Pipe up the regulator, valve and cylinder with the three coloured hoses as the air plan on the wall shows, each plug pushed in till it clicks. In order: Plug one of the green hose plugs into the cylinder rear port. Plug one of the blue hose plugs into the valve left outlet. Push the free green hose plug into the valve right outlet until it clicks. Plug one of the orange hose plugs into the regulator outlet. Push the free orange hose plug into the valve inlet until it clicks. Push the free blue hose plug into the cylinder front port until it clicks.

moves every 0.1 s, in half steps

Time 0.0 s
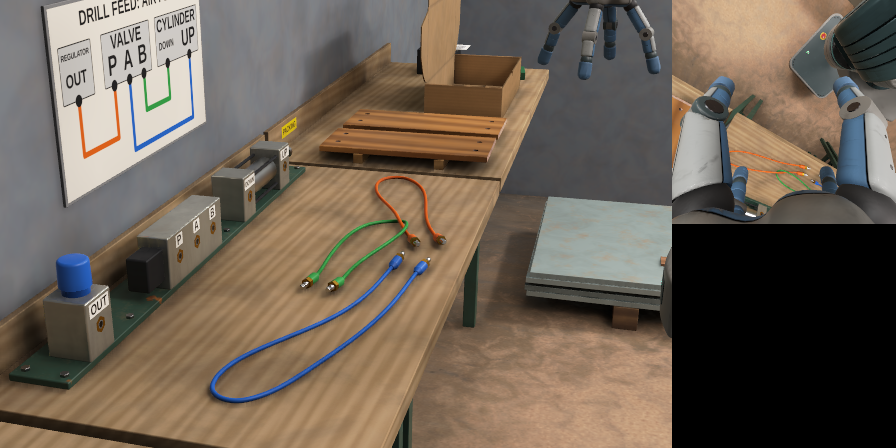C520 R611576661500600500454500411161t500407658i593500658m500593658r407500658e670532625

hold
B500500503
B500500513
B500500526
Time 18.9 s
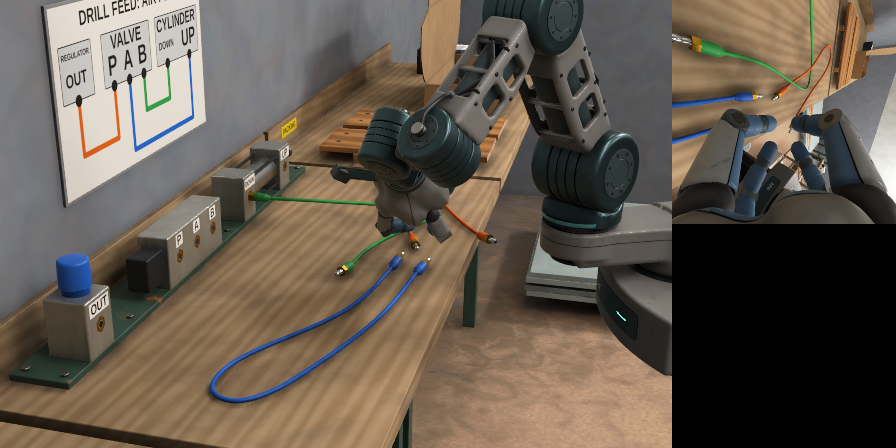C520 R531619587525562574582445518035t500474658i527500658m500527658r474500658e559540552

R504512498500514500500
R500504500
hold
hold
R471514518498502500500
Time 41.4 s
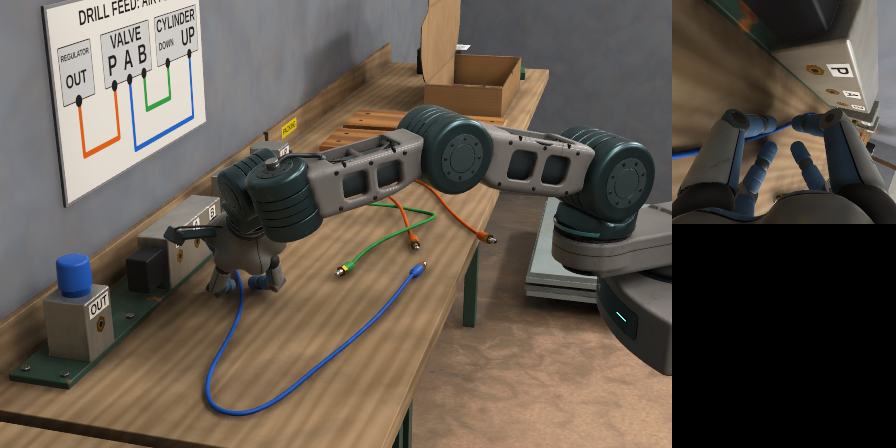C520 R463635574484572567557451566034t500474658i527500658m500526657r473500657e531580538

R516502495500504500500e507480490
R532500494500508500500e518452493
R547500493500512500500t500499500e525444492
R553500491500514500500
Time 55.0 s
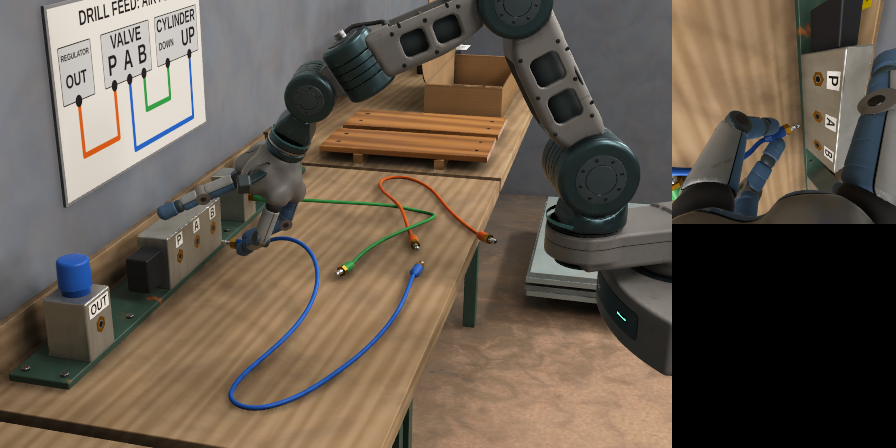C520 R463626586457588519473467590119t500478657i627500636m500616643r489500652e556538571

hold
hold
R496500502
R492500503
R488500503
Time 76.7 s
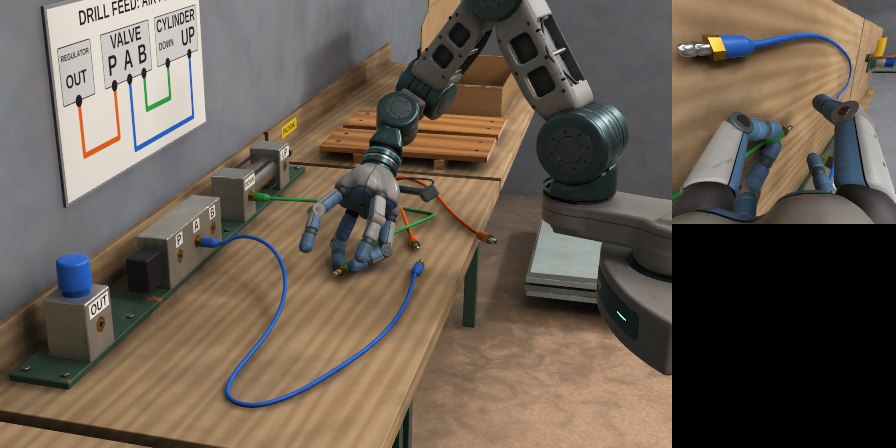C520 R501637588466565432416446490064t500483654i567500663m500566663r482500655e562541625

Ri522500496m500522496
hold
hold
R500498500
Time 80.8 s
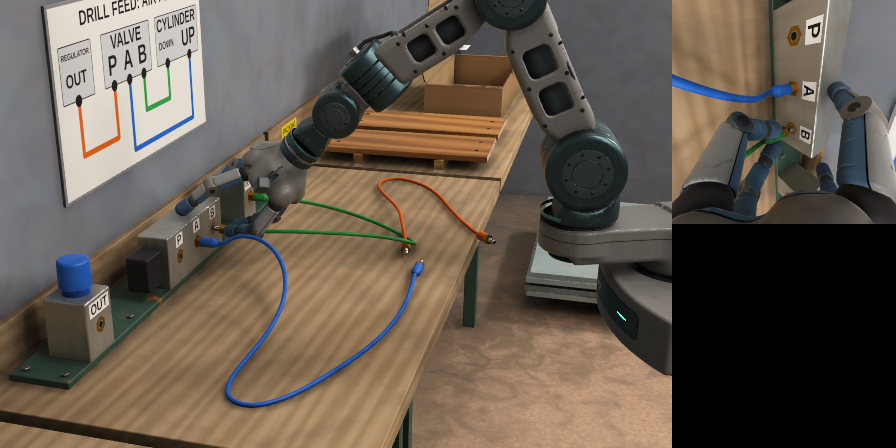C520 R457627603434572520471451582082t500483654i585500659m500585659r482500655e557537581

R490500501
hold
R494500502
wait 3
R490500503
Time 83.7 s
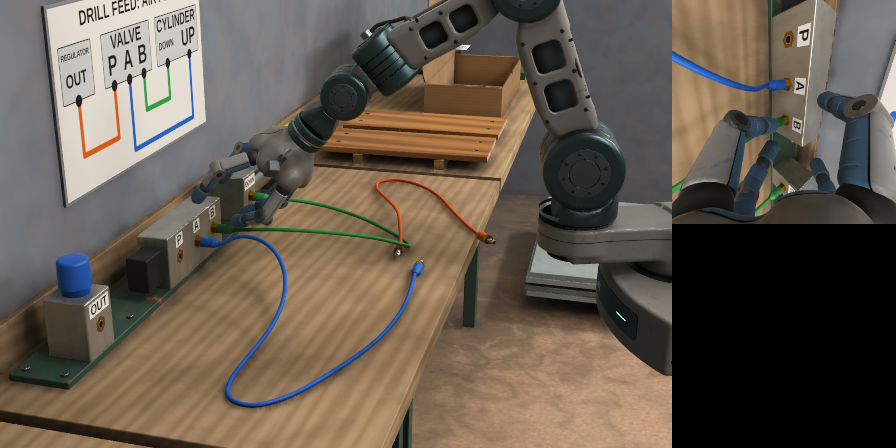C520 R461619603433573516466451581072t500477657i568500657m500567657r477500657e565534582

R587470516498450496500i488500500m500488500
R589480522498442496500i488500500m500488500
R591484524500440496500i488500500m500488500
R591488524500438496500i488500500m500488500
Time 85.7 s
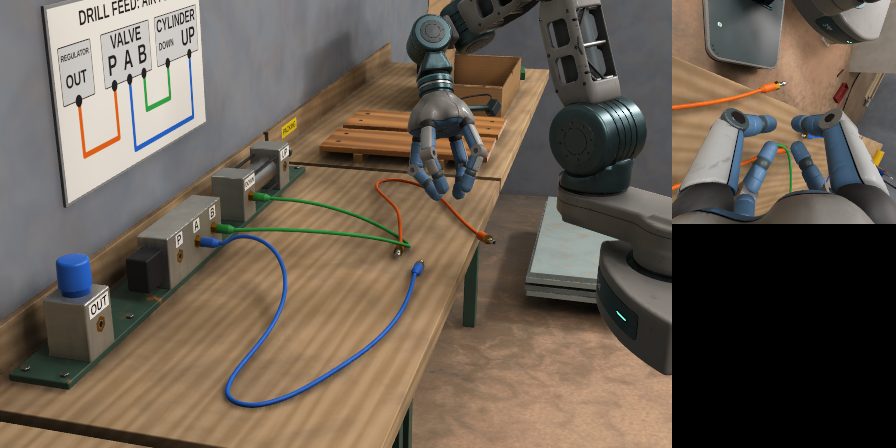C520 R545621626511582443443458429034t500474657i526500657m500527658r474500657e585535633

hold
hold
R500500500
R502500500t500497500i503500500m500503500r496500500
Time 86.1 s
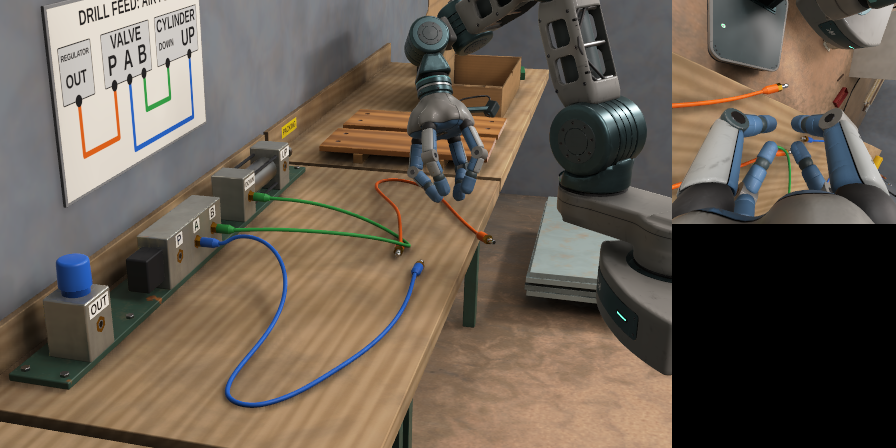C520 R545622626512582444445459427034t500473657i526500657m500527658r474500657e585535633

R508500499496498500500
R518498495492496501500
R537498490484492503500r499500500
R553502487478488503500
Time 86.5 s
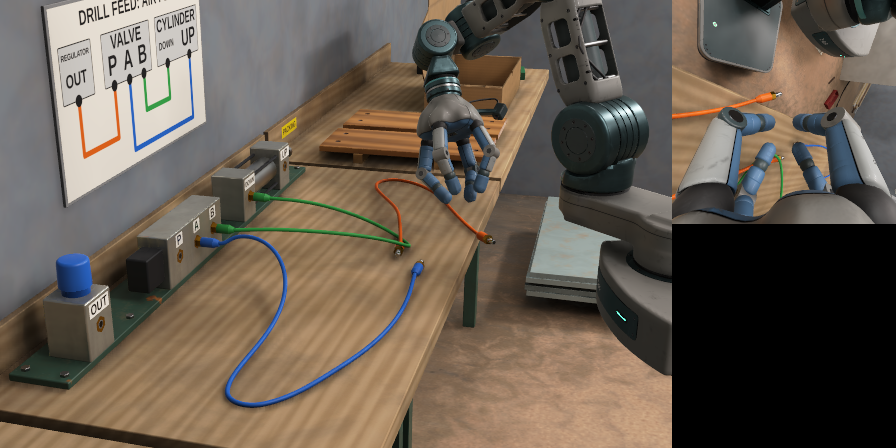C520 R551621624514577438449452429040t500471657i529500657m500529658r470500657e586535635

R553518487474486502500
R545532489474484502500
R529544492482488503500
R512550497490492501500
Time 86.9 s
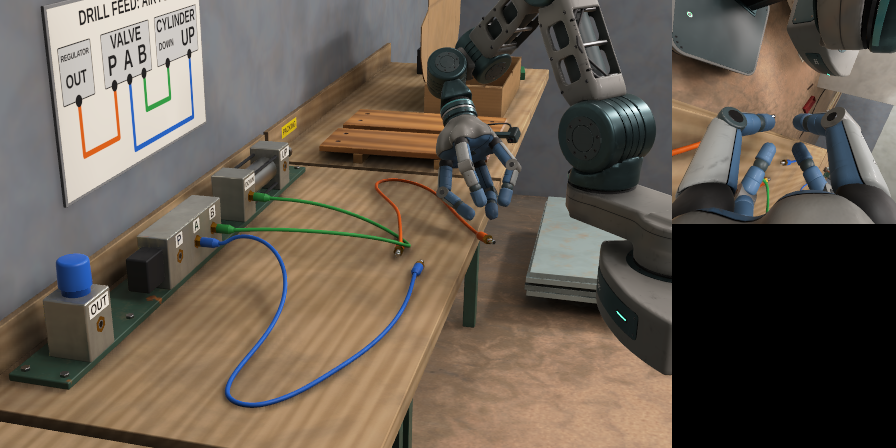C520 R560629622519567428457440433040t500471657i529500657m500529658r470500657e586539643

R504544498
R500534500
R502522500
R500514500
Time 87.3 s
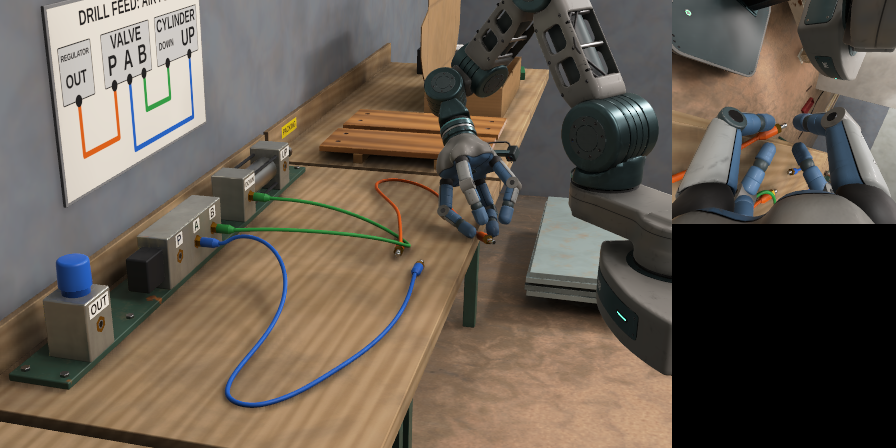C520 R560635622520566428457439433040t500471657i529500657m500529658r470500657e584541647

hold
hold
hold
R502502500494500506500t500502499i496500498m500495498r504500498
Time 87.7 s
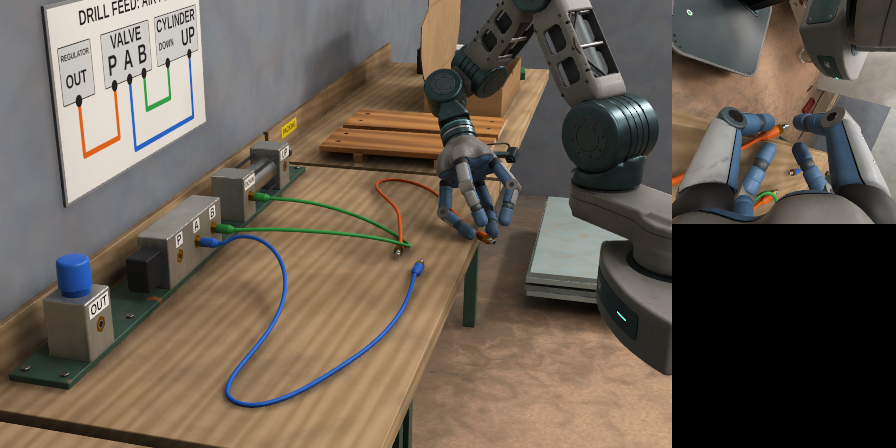C520 R560636622519566427458439433040t500471657i529500657m500529658r471500657e584541647

R502506500489500513500t500510496i483500493m500483493r516500493
R504506500487500515500t500519491i471500485m500470484r529500485
R502504500487500513500t500523488i466500479m500466478r534500479
R502502500491500509500t500492505i513500507m500514507r487500507
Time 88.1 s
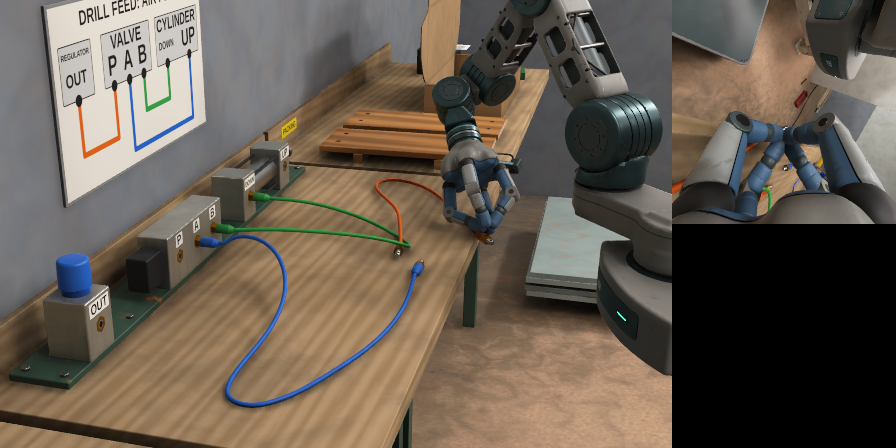C520 R560637622514561422464430439003t500488650i509500648m500510649r491500648e585544652

R500502500498500504500t500485508i518500509m500517509r482500509
hold
hold
hold
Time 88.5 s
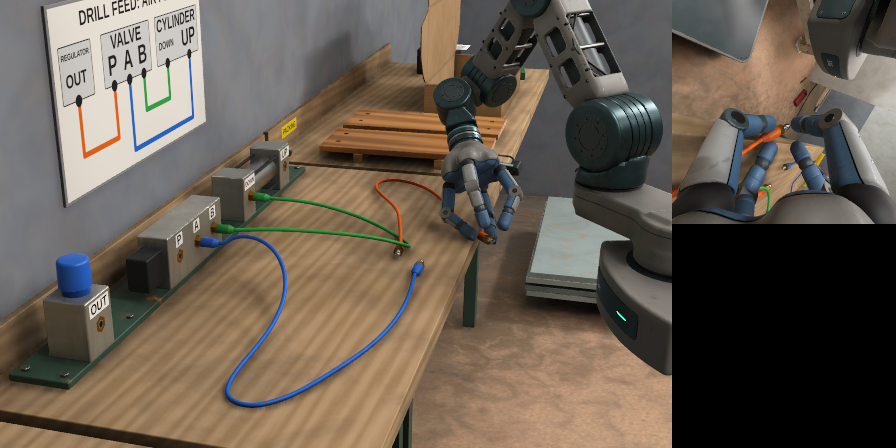C520 R560637622513561421465429439034t500473657i526500657m500526658r474500657e585544652

R502500500498500504500t500506500i495500501m500494500r505500501
R502502502498500506500t500512500i489500500m500488500r511500501
R502504502t500509500i491500500m500492500r508500500
R500502500500500502500t500509495i486500492m500486492r514500492
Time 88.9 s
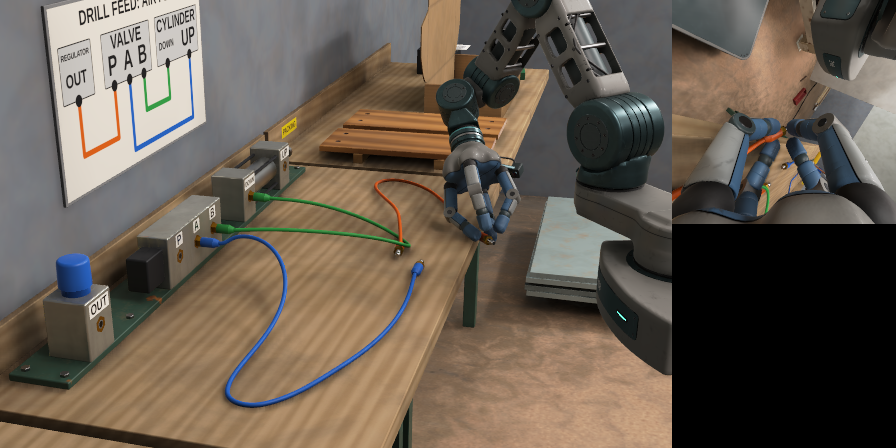C520 R560637622511560421467427440018t500480659i517500657m500517658r479500659e586545653

Rt500520486i471500479m500471479r532500477
R500502500t500530478i461500466m500461465r544500462
Rt500529479i467500471m500467470r542500464
hold
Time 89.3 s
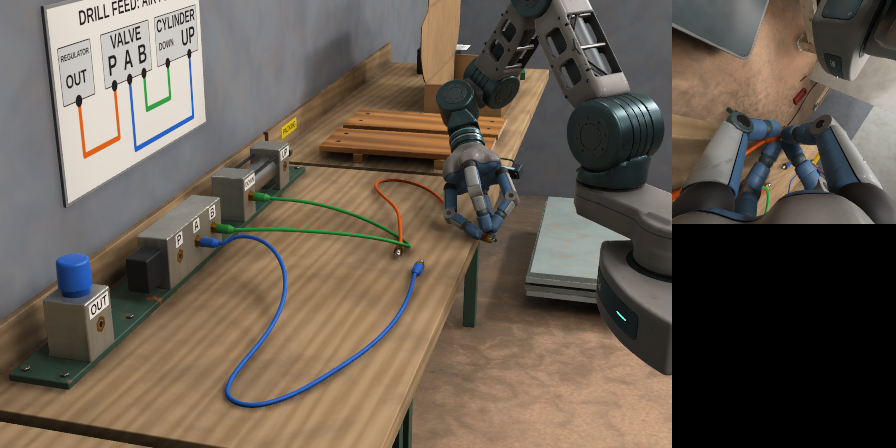C520 R560638622511560421467427440007t500482655i508500651m500508651r483500655e586545653

Rm500468472
hold
hold
R500502500
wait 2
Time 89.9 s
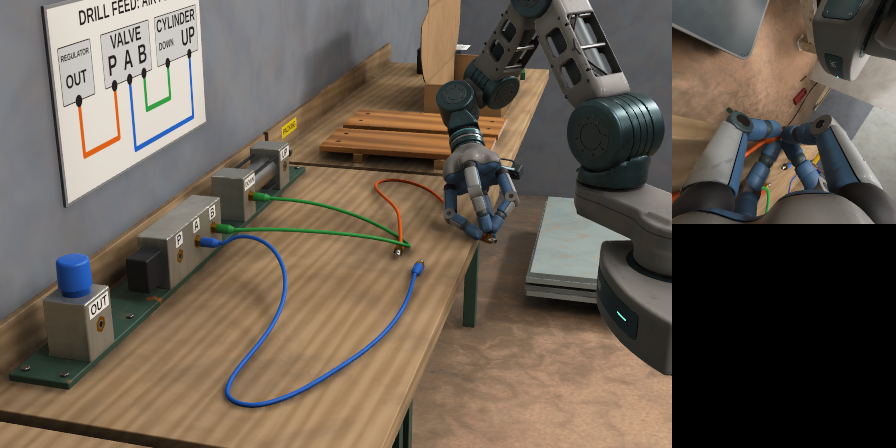C520 R560638622511560421467427440007t500483655i508500651m500508651r483500655e586545654

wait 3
Rt500526484i512500505m500511504r541500465
Ri514500504m500514504
Ri520500508m500520508
Ri520500507m500520507
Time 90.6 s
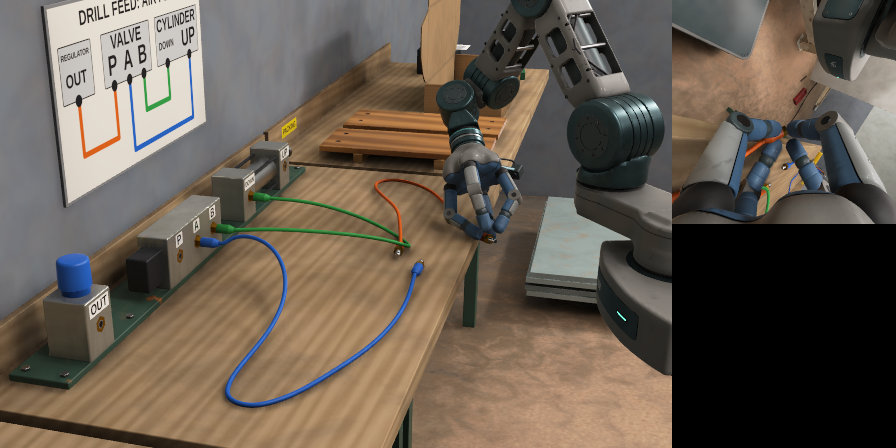C520 R560638622511560421467427440019t500482655i521500656m500520655r483500655e586545654

Ri521500506m500521506
Ri521500504m500521504
Ri522500503m500522503
Ri521500501m500522501
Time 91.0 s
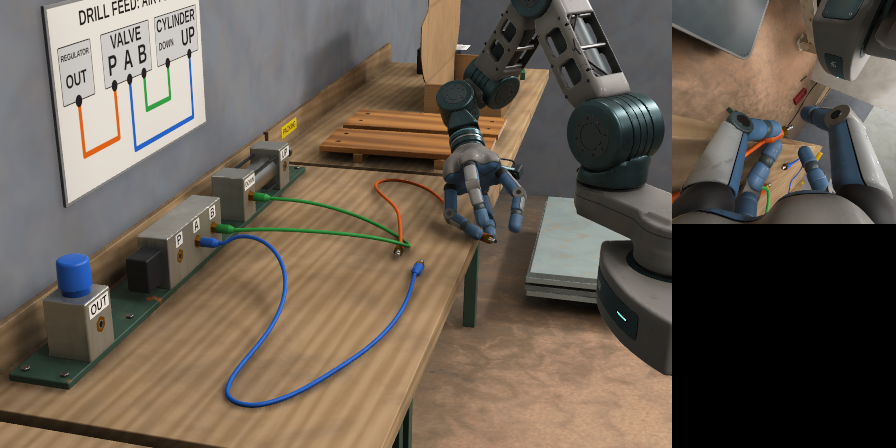C520 R560638622511560421467427440045t500482655i546500662m500546662r483500655e586545654

Ri519500499m500522500
Rt500527483i517500498m500522498
Ri516500497m500522497
Ri516500496m500522495
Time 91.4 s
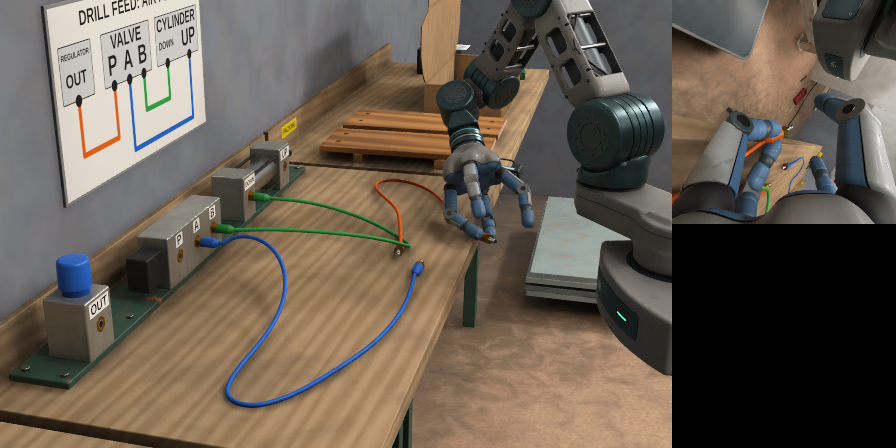C520 R560638622511560421467427440071t500482655i568500661m500573661r483500655e586545654

hold
R498490498
R496478494500504500500
R489458485498510498500
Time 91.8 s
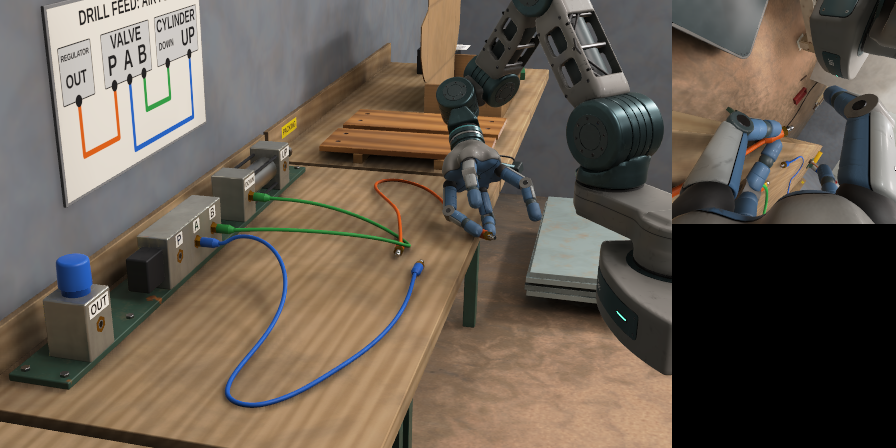C520 R560636621510560421467427440086t500482655i579500658m500587657r483500655e586544652

R478442476496518496500
R464426462494528496500
R455416449492538493500
R450412443491542491500
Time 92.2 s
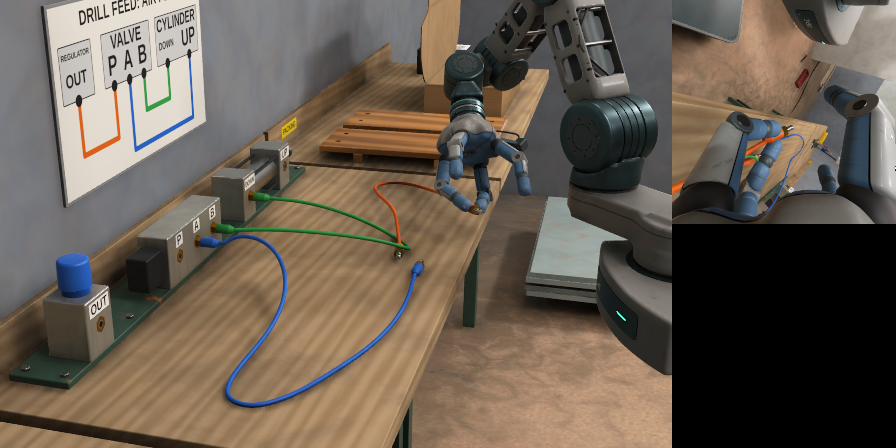C520 R554623615499558419456427448086t500482655i580500658m500588657r483500655e590537643

R446414440491544491500
R444418438490544493500e531474426
R444420434492544493500e541478425
R442422434492544493500e553484425
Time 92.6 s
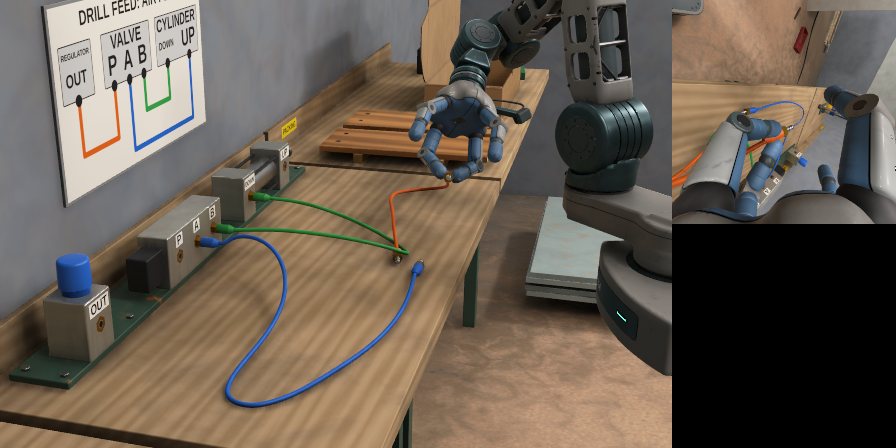C520 R540603601474556421436429471086t500482655i580500658m500588657r483500655e597531627

R440424432492544493500e565490428
R439426430492544493500e574498435
R439428430494544494500e578506441
R437430428494546494500e570516441
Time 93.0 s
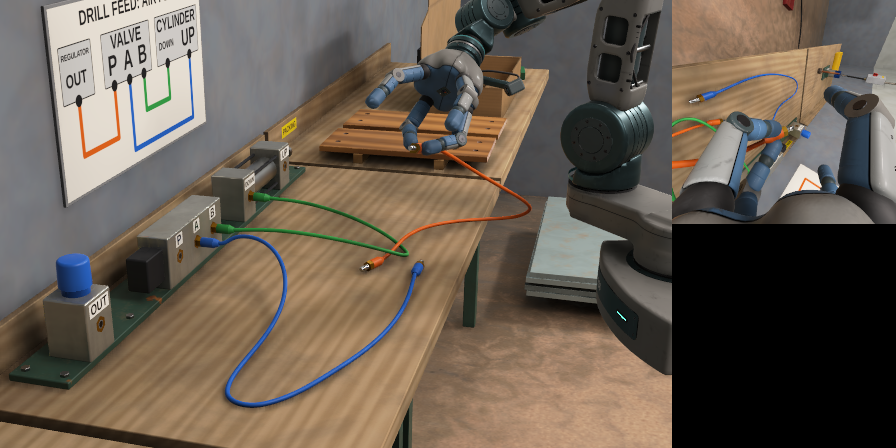C520 R527588586454555431426433496086t500482655i580500658m500588657r483500655e611531612

R435432426494546494500
R433434425497544492500
R431438423497544492500
R429440421496546494500
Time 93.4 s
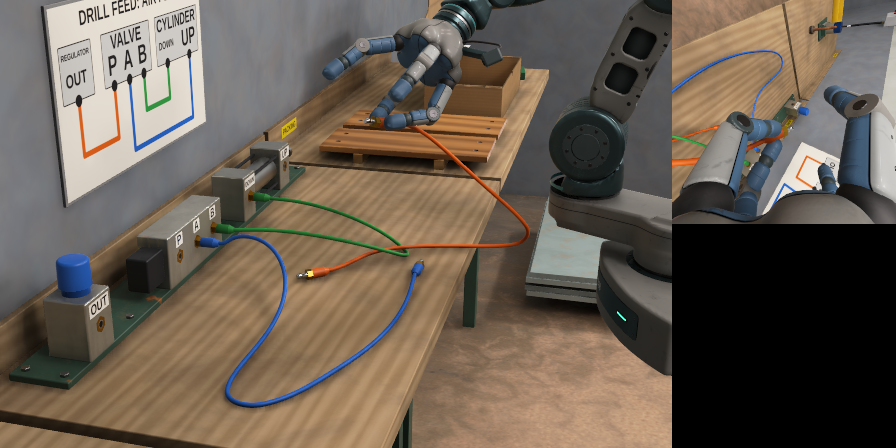C520 R512575571438558447424439522086t500482655i580500658m500588657r483500655e619536601

R429444419498546494500
R429448417498546494500
R427454415499546492500
R426460413499546492500
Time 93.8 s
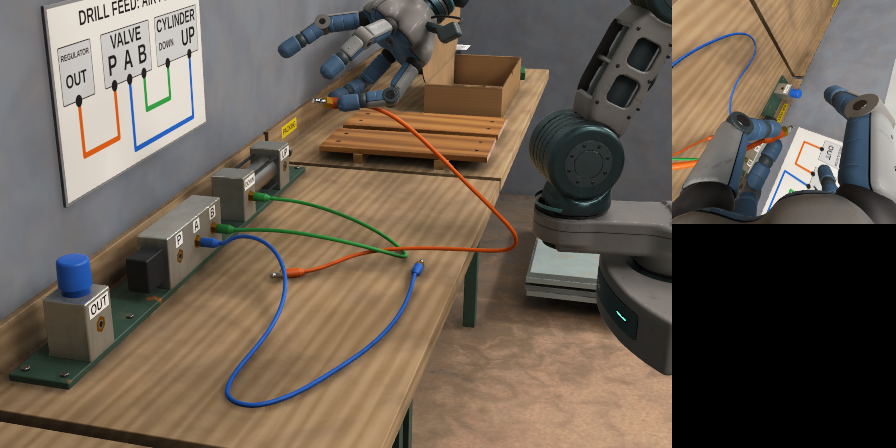C520 R499565556428561466431443544086t500482655i580500658m500588657r483500655e613536590

R426470409500544494500
R424480405500538494500
R420492401500532496500
R416510400500526498500
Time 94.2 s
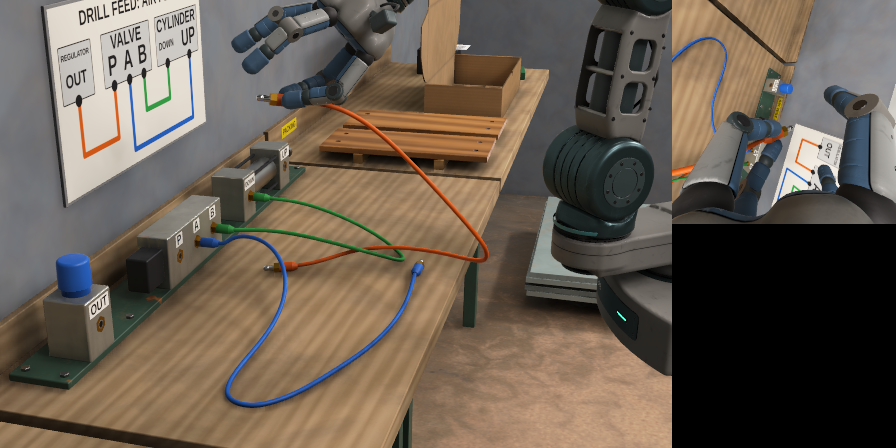C520 R480560535426566488444448564086t500482655i580500658m500588657r483500655e594531568

R418526400502522498500
R424544403502520498500
R428560407502518498500
R434574413500518498500
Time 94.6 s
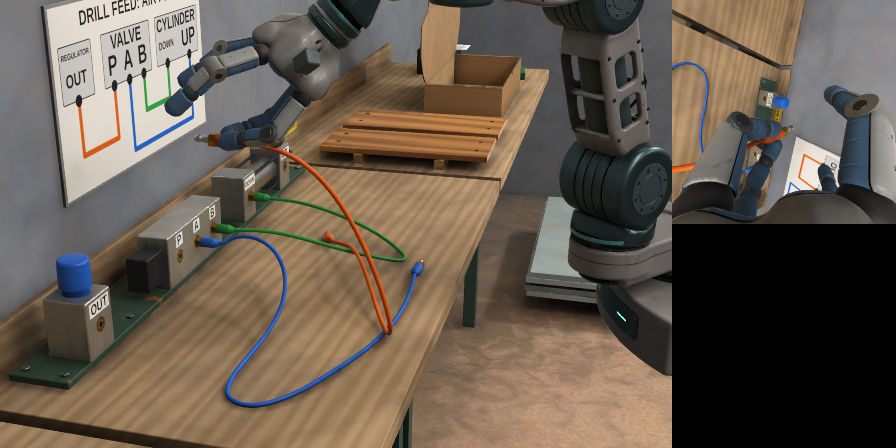C520 R464568515427568500452449572086t500482655i580500658m500588657r483500655e574534545

R437586422500518500500
R443598430500518500500
R450606441500518498500
R455614457502516498500
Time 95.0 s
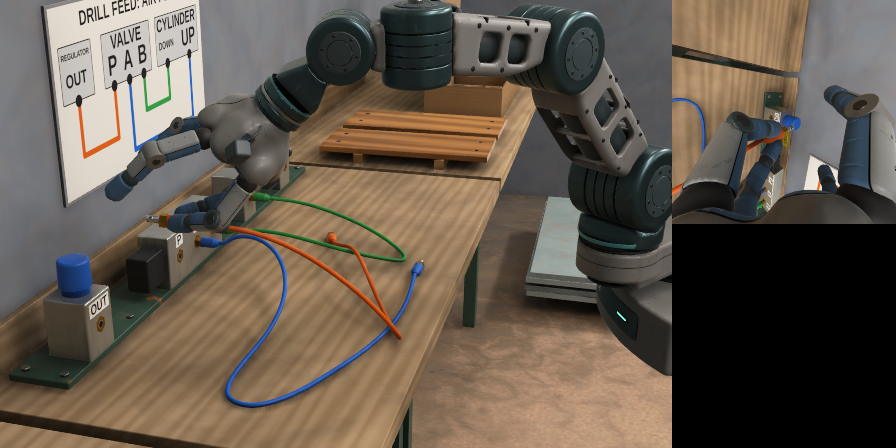C520 R452588500429570509461450578086t500482655i580500658m500588657r483500655e558550526

R461620477502516498500
R471620508500516498500
R479612539500516498500
R482592567500512498500
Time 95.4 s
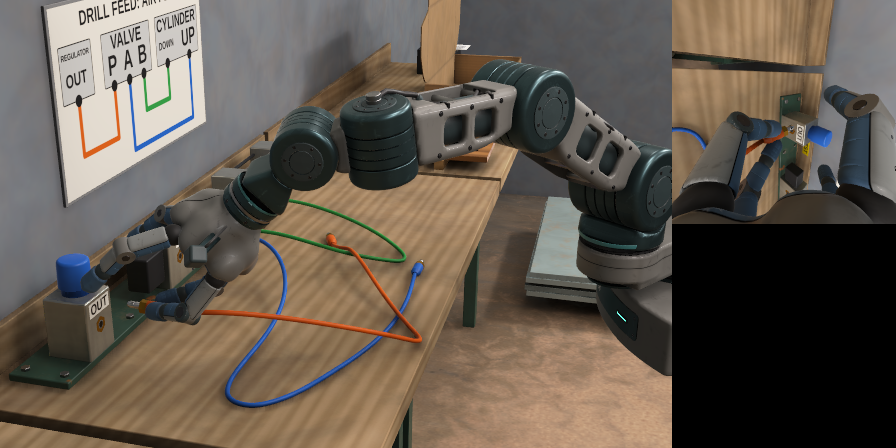C520 R446613502432571518470450581086t500482655i580500658m500588657r483500655e550562521

R477570577500506498500
R471548568
R466530552498500500500
R472518528
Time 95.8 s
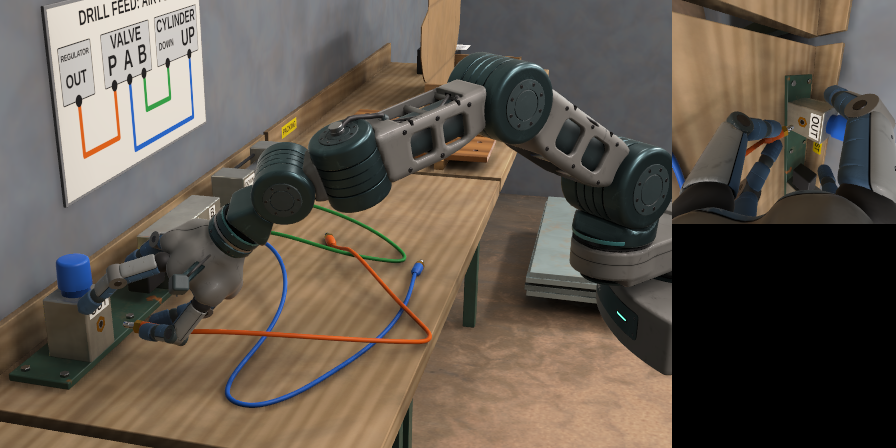C520 R440625515433571520472450582087t500482655i580500658m500588657r483500655e545561528

R479508515
R490504503500500500500
R496500502
hold
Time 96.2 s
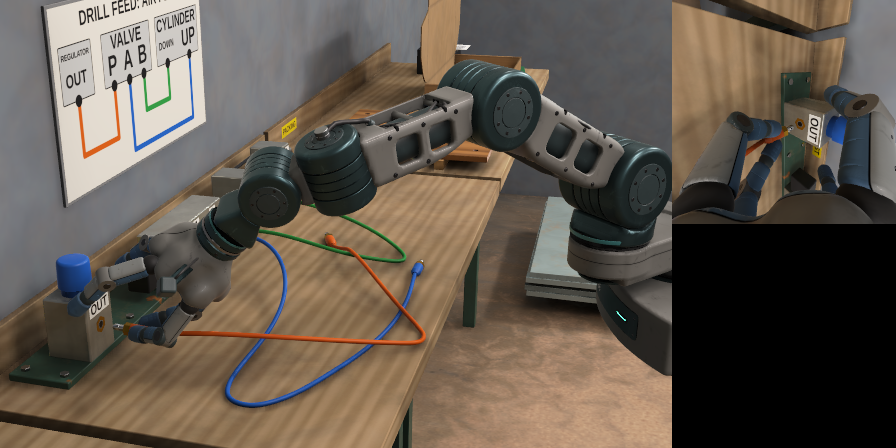C520 R437626517433571520472451582087t500482655i580500658m500588657r483500655e543564529

hold
hold
R500500500
Re498492496
R500500500e496484496
